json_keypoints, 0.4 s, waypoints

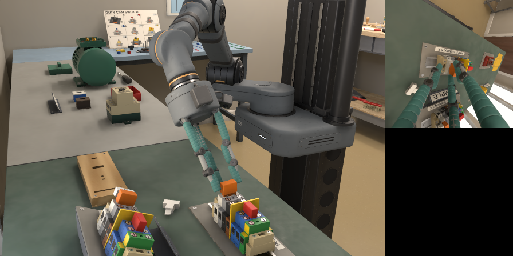R 432 383 78, -15 58 -80, -80 40 44, 36. Base. Camera 756 975 437, -37 -86 -35, -92 40 1
{"arm": {"points": [449.2, 313.0, 173.9, 454.1, 371.9, 65.8, 409.0, 394.3, 90.5]}, "base": [0.0, 0.0, 0.000]}

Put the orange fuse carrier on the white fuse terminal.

{"arm": {"points": [449.7, 317.5, 155.5, 447.6, 374.8, 48.0, 413.7, 392.1, 66.2]}, "base": [0.0, 0.2, 0.000]}
